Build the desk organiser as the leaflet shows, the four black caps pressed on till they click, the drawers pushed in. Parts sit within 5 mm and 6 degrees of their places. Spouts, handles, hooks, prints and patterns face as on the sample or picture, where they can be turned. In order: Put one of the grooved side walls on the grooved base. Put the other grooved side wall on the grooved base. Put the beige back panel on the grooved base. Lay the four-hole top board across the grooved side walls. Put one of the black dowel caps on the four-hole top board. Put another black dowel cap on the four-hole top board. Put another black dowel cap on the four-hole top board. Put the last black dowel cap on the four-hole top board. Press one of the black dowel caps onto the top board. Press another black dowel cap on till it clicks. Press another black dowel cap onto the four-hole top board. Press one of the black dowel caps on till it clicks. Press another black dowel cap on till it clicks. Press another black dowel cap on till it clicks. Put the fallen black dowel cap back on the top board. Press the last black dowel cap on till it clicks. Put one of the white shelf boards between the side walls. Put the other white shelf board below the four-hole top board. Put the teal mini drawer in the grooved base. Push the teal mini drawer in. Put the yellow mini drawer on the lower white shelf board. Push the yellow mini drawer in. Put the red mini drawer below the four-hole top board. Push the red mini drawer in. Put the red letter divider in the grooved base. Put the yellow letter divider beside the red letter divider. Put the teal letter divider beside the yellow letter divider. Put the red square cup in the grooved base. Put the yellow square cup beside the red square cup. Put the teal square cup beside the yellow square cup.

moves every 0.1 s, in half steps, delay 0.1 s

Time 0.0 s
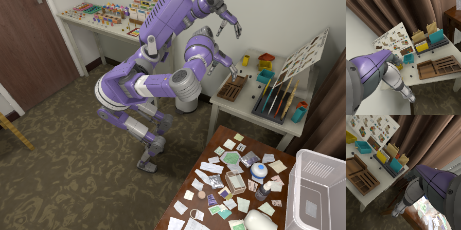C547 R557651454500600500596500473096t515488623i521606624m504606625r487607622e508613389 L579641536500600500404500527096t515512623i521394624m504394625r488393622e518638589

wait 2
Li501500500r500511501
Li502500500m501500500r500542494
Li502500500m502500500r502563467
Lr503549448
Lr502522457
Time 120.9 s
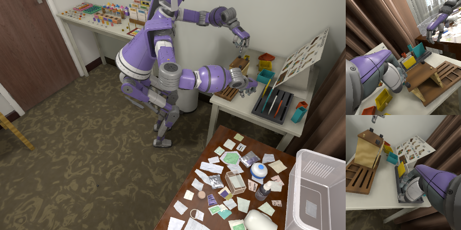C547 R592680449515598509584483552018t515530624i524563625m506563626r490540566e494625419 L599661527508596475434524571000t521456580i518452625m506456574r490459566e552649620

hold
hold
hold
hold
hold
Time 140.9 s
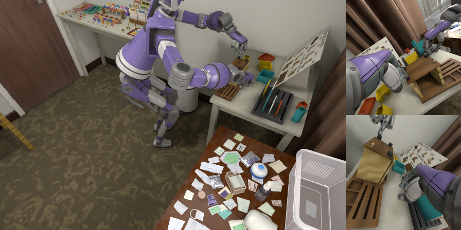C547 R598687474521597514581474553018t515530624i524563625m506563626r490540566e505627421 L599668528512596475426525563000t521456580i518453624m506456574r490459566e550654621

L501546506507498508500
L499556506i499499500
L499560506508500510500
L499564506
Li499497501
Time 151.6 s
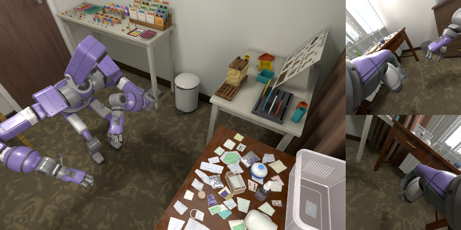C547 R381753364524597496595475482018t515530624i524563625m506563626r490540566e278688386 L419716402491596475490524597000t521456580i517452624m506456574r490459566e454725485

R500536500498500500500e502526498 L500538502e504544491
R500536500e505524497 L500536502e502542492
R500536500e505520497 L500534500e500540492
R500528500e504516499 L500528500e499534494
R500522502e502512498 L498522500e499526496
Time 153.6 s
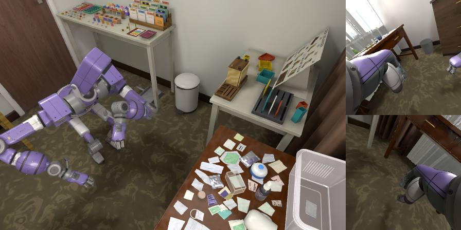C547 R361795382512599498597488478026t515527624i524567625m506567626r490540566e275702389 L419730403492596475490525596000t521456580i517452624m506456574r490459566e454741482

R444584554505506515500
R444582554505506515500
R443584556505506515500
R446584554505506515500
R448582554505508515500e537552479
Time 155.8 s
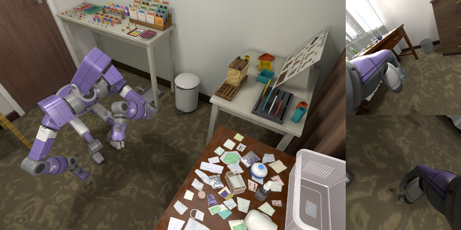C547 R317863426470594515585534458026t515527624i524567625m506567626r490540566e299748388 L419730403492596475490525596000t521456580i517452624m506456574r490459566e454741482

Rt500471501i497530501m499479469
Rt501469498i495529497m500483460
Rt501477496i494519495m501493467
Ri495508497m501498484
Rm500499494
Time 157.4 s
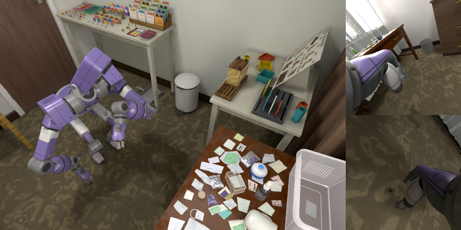C547 R317871426470595501586527457043t515509624i515589625m506543575r490540566e301755393 L419730403492596475490525596000t521456580i517452624m506456574r490459566e454741482

R504528503484496499500t500511500i500489500e519534526
R502528502484496499500t500509500i500490500
R502528502486496499500t500508500i500488500
R502528502486496499500t500500499i500496500m500500499
R504526503486496499500t501506498i501491498m500500498r500500498
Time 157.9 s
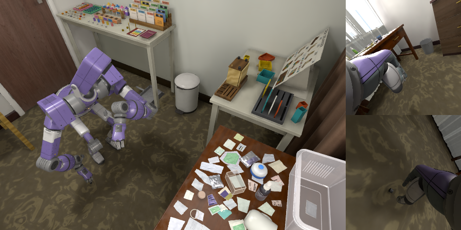C547 R318878426472595487588521457019t515524624i515572626m506543574r490540566e305764401 L419730403492596475490525596000t521456580i517452624m506456574r490459566e454741482

R504528503484494499500t500502500i500496500m500501500r500500501
R502528502484494499500t500503500i500494499r500500501
R501528504486496499500t500506499i501492498m500500498r500500498
R504526503486496499500t500498500i500500501m500500501r500500501
Rt500502500i500498500m500499500r500500499
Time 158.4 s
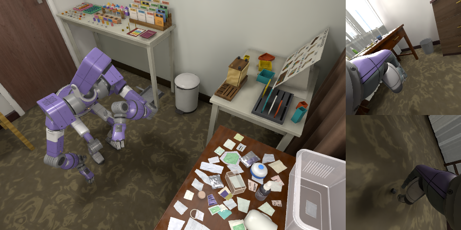C547 R319885427474593473590514459009t515529623i516562624m506544572r490540564e308771412 L419730403492596475490525596000t521456580i517452624m506456574r490459566e454741482

R500504502t500497501i499504501m500500502r500500501
hold
Rr500500501
hold
Ri500501500
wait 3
R500512502497496495500
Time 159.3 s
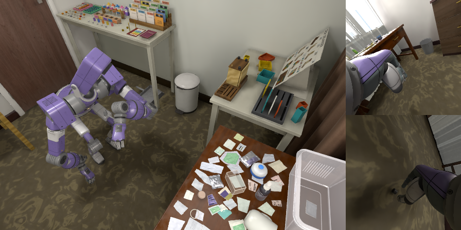C547 R319887427474592471590513459014t515526624i515567625m506544574r490540566e309773415 L419730403492596475490525596000t521456580i517452624m506456574r490459566e454741482

R501522504496490491500
R501524506
R500524502
R500524500
R500522502
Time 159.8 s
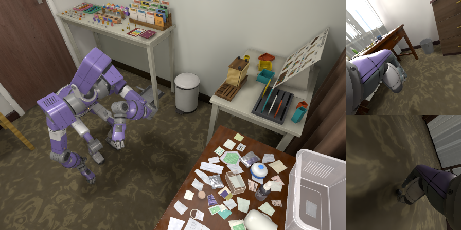C547 R319892427479592468593508463014t515526624i515567625m506544574r490540566e310776422 L419730403492596475490525596000t521456580i517452624m506456574r490459566e454741482

hold
hold
Rt500504500i500497500
hold
Rt500504500
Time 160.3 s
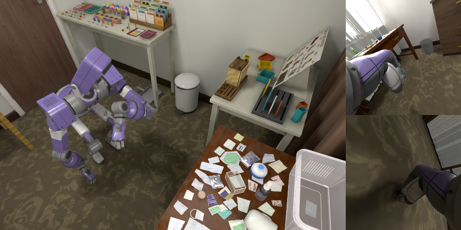C547 R319894427479592468593508463013t515527624i515566625m506544574r490540566e311777426 L419730403492596475490525596000t521456580i517452624m506456574r490459566e454741482

R498506502t500504500i501497500
Ri501496500
Rt500503500
Rt500503500
Rt500503500i501496500
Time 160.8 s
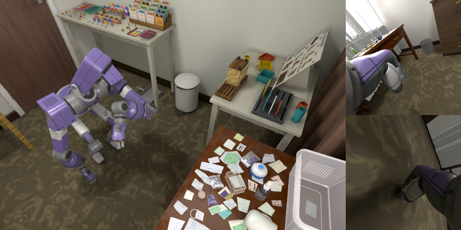C547 R320894427480592467593507463006t515533624i515564625m506544574r490540566e311777426 L419730403492596475490525596000t521456580i517452624m506456574r490459566e454741482

Rt500503500
Rt500504500i501495500
Rt500501499i501498499
Rt500505498i501493498m500500498r500500499
Rt501509497i502489497m500500497r500500497
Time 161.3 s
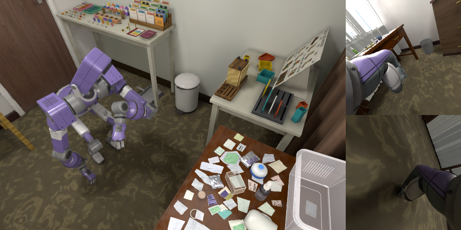C547 R320894427480592467593507463003t515536624i515564625m506544574r490540566e311777426 L419730403492596475490525596000t521456580i517452624m506456574r490459566e454741482

Rt501509497i502488497m500500497
R495502503m500500497r500500497
R495494503m500500497r500500497
R496480501m500500497e496490469
R498462498t500506498i501491497m500500497r500500497
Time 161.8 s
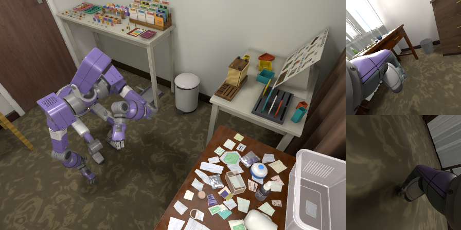C547 R319893428479592468593508463001t515537623i516562625m506544570r490540562e311777425 L419730403492596475490525596000t521456580i517452624m506456574r490459566e454741482

R500454500t500503499i500495498m500500497
R500452500i500496499m500500497r500501498
R500460500t501505499i501495499
Rt501507498i501494498m500500498r500501499
R500496500t501505499i501495499r500501499
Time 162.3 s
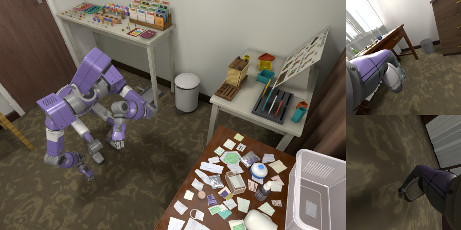C547 R319882427479592468592508463002t515536624i515562625m507544565r490541558e307771413 L419730403492596475490525596000t521456580i517452624m506456574r490459566e454741482

R500500500t500503499i500497499
Rm500500501r500500501
Ri500496499m500500502
hold
L500498500
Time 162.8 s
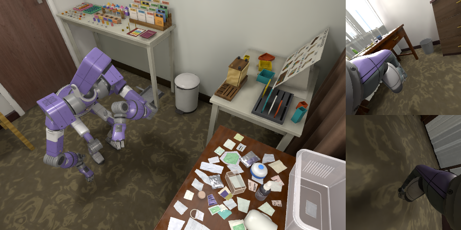C547 R319882427479592468593508463003t515536624i515562625m507544566r490542559e307771412 L419730403492596475490525596000t521456580i517452624m506456574r490459566e454741482

R500496500 L500494500
R500488502e481488502 L500488500e496494497
R500480500e472478506 L500482500e493488496
R498474500e472472506 L500474500e494480499
R500470500e476468505 L500468500e494472499
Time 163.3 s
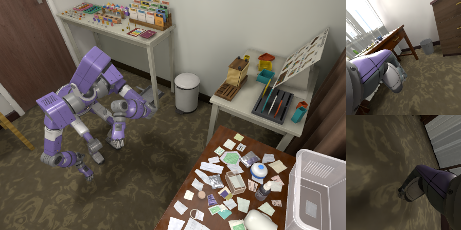C547 R319879428479592468592508463003t515536624i515562625m507544566r490542559e304768413 L419727403492596475490525596000t521456580i517452624m506456574r490459566e453739482

R500462500e474462505 L500462500e494466499
R500454500e473454502 L498452500e492458498
R500448498e473450502 L498446502e492452498
R502446498498498498500e474448505 L500444502e492448500
R502450498e478450508 L500450500e493450505
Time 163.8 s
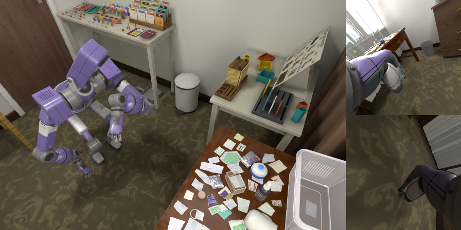C547 R319867427479592468593508463003t515536624i515562625m507544566r490542559e297757413 L418715403492596475490525596000t521456580i517452624m506456574r490459566e451729481

R500454498e482452508 L500452500e492452507
R500456500e484452509 L500454500e490452508
R502456500e488454510 L500456500e490454510
R500458500e487454512 L500458500e490456510
R500460498e489456512 L500458500498500498500e491456512
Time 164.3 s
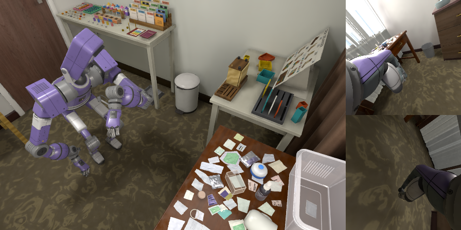C547 R320855427480592467593507464003t515536624i515562625m507544566r490542559e292744416 L418702403492596475490524596000t521456580i517452624m506456574r490459566e449716482

R500458498e489454512 L500456500e491454512
R500458500e491454512 L500458500e491454512
R500456500e489452512 L500456500e490452510
R502458500e491454512 L500458500e490452510
R502458500t501503500m500500501r500500501e491456512 L500458500e489454512
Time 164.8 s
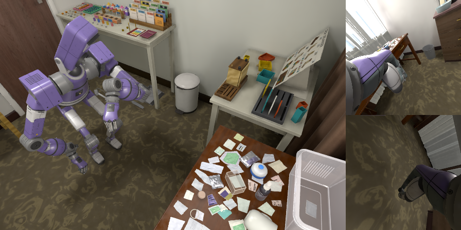C547 R320845427480592467593507464003t515536624i515562625m507544566r490542559e289732419 L418692403493596474490525596000t521456580i517452624m506456574r490459566e447704485

R502458500e489456512 L500458500e492454511
R500456500e490456510 L500458500e492454509
R500458500t501505499i501495499e492456511 L500458500e492454509
R500460500e494458511 L500460500e490456508
R498462500e493458513 L500462500e492458509
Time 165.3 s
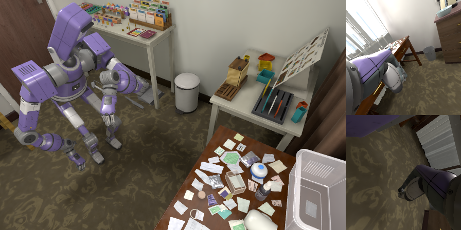C547 R320832427480592467593507464002t516536624i515562625m507544567r490542560e287720421 L418680403493596474490525596000t521456580i517452624m506456574r490459566e444691488

R500460498e492458511 L500460500e492456509
R500460500e492458511 L502460500e492456507
R500456502e490458508 L500458500e493456505
R500458500e490458508 L500458500e493456505
R498460500e492458509 L500460500e493456505
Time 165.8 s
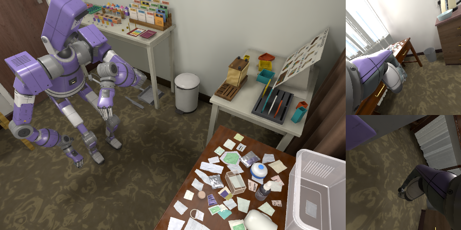C547 R320821427480592467593507464002t516536624i516562626m507544567r490542560e284709424 L418669403493596474490525596000t521456580i517452624m506456574r490459566e442680490

R500460500e492460509 L500460498e493456505
R500458500e492458509 L500460498e495456505
R500458500e492458509 L500460500e495458505
R500458500e492458507 L500458500e495458503
R500458502e491458506 L500456500e496456501
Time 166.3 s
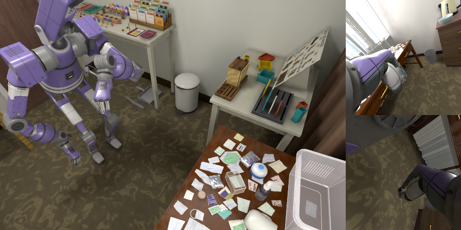C547 R320811427480592467593507464002t516536624i516562626m507544567r490542560e282698426 L419659403493596474490525596000t521456580i517452624m506456574r490459566e440668491

R500458500e490460508 L500458500e496458501
R500460498e490460508 L502460500e495458503
R500458500e491458506 L500458500e496456501
R500458500e491458506 L500458500e496456501
R500458500e490458508 L500458500e496456501
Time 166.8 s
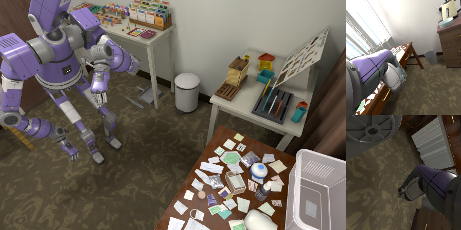C547 R320799427480592467593507464002t516536624i516562626m507544567r490542560e280687428 L419647403493596474490525596000t521456580i517452624m506456574r490459566e439657492

R500458500e490458510 L502458500e496456501
R500458502e490458510 L500458500e496458501
R500458500e490458510 L500458500e494456501
R500460500e491460512 L500462500e493458503
R500464500e495462515 L500464500e493460505
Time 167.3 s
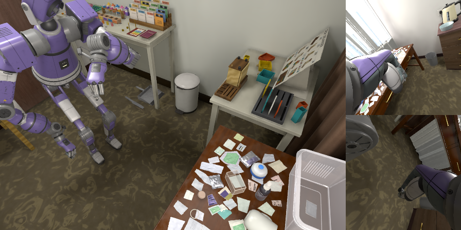C547 R320789427480592467593507464002t516536624i516562626m507544567r490542560e277676431 L419637403493596474490525596000t521456580i517452624m506456574r490459566e438646492

R498470502e498466518 L500472500502500502500e492464507
R498478502e496476518 L500482500e495474505
R497486504e493486515 L502488500e495486503
R498492502e491492512 L502494500
R500496500502500500500e492498507
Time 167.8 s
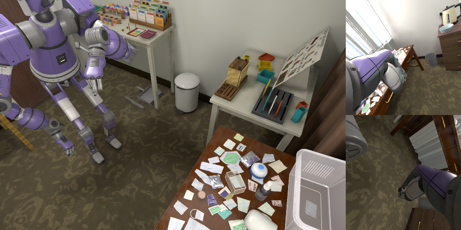C547 R319782427480592467593508464002t516536624i516562626m507544567r490542560e276669435 L419631403492596475490524597000t521456580i517452624m506456574r490459566e436638493

R500498500
hold
hold
hold
R528472494511508494500
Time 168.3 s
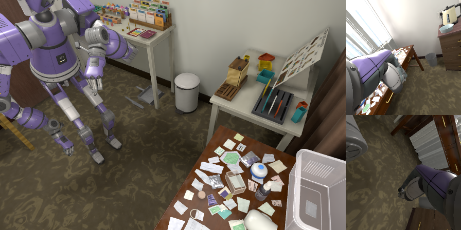C547 R319782427479593468593508464002t516536624i516562626m507544567r490542560e275668436 L419630403492596475490524596000t521456580i517452624m506456574r490459566e436638493

R556442485523516488500
R566426477530518486500i500494498
R563424474532518486500t501506498i501493498m500500499r500500499
R555424471530518484500t501507498i501492498m500500498r500500498e493454435
R554420466530516482500t500506498i501494498m500501498r500501498
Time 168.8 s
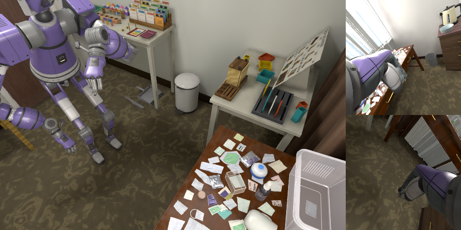C547 R333766424487599492588508453002t516536624i515562625m507544566r490542559e271661425 L419630403492596475490524596000t521456580i517452624m506456574r490459566e436638493

R547420463530516482500t500505499i501495499
R544418458530516482500t500506498i501494498
R538416455529514479500t500505499i500495499
R537412451529514478500t500505498m500499501r500499501
R533416450527516477500t501506498i501493498
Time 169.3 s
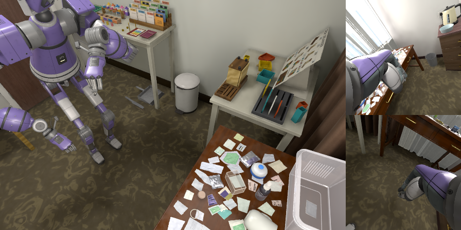C547 R345745414505598519582507443002t516536624i515562625m507545565r490543558e269646410 L419630403492596475490524596000t521456580i517452624m506456574r490459566e436638493

R534412446525516477500t501505498i501494498
R530414447526516475500t501506498i501493498
R530412447524516474500t500504499i500495499
R530412447522518474500t500505499i501495499
R531414449518518473500t500504499
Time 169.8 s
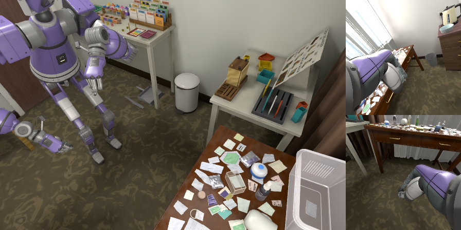C547 R355721401530587538574504433002t516536624i515562626m507544566r490542558e267630402 L419630403492596475490524596000t521456580i517452624m506456574r490459566e436638493

R531412449516520473500t500505498m500500501
R534412454516522473500
R536414456516524473500t501506498i501493498
R540414457514524472500t501507498i501492497m500501499r500501499
R543414462512526474500t501508498i501491497m500501498
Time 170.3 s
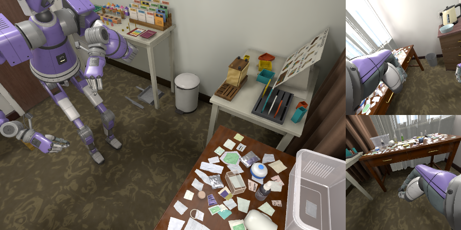C547 R364697389557571542559499420002t516536624i516562626m507544566r490542558e263623403 L419630403492596475490524596000t521456580i517452624m506456574r490459566e436638493

R544412464512528474500t501507498i501493498m500501498r500501498
R545416471511528476500t501506499i501494499r500500499
R547418473511528478500t500505499i500495499e501532513
R548416477511530478500t500504499i500495499m499499501r500499501e508538512
R544414483510532480500r500499502e512546513
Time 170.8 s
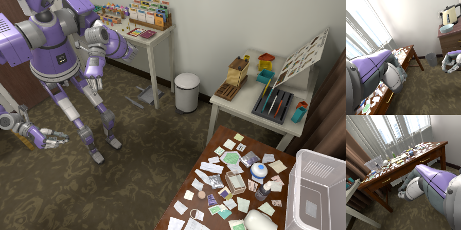C547 R376676380578554532540498408002t516536624i515562626m507545564r490543557e261629406 L419630403492596475490524596000t521456580i517452624m506456574r490459566e436638493

R532412486512532480500m500499502e511546515
R520414490512528482500t501505498e509540514
R509444494508518489500t501506498i501493498e509524508
Rt500507498i501492497m500501499r500501499e504510503
Rt500508498i501491497m500501498r500501498
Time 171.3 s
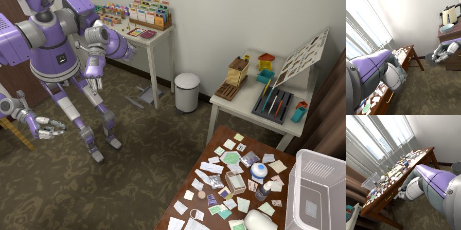C547 R384655376591538515515503401002t516536624i515562626m507544566r490542559e263638409 L419630403492596475490525596000t521456580i517452624m506456574r490459566e436638493

R500500500t500505499i501495499
Ri501496499m499500500r500500501
Rm500500501 B503502503
Rt501504499m500500502r500499502 B508506507
B514510513
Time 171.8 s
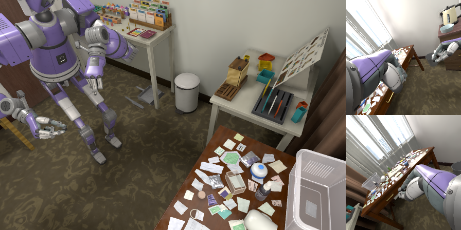C547 R385654376591538516516503401002t516536624i516562626m506545565r490542558e264638409 L420630403492596475490525596000t521456580i517452624m506456574r490459566e437638494

L504502499 B519514518
B524518524
B529522528
B534525533
B539529537
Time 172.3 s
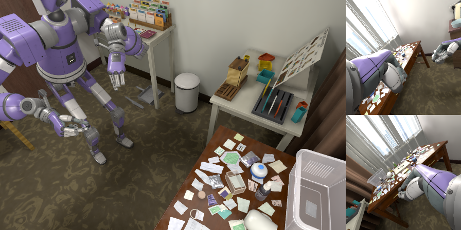C547 R410654380590538523524503403002t516536624i516562625m507545566r490542559e284638403 L443630409494596474482525595000t521456580i517452624m506456574r490459566e450638500

B542531540
B545535544
B548537548
B550539549
B552540551
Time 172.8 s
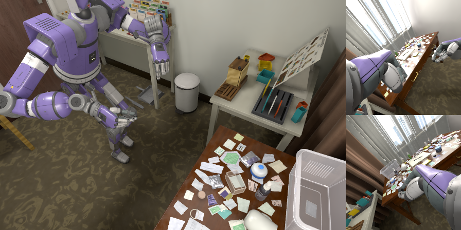C547 R460655393585538537539503408002t516536624i516562625m507545566r490542559e329638396 L487630427498596473467525591000t521456580i517452624m506456574r490459566e479638517

B553541552
B554542554
B554543554
B553542552
B553542552
